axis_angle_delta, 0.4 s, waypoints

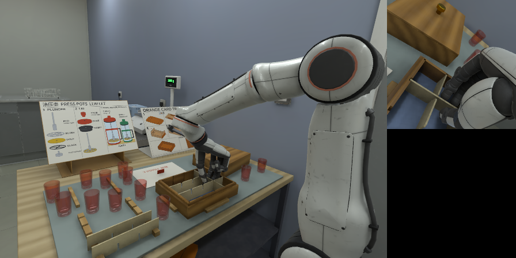R 495 -152 908, -1 -4 -100, -3 -100 4, 12, tips 21 50 177, 34 83 178, 9 83 178, -14 58 90, -31 56 80. Base. Camera 4 405 1278, 71 -66 -23, -67 -74 6

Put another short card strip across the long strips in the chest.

position: 0.0 0.1 0.2; rotation: 0.25 -0.68 -0.69 0.7; gripper: 1.2; thumb: -0.1 -0.1 0.0; index: 0.0 0.0 0.0; middle: 0.0 0.0 0.0; ring: 0.0 0.0 0.3; little: 0.1 0.0 0.4
base: 0.0 -0.1 0.0
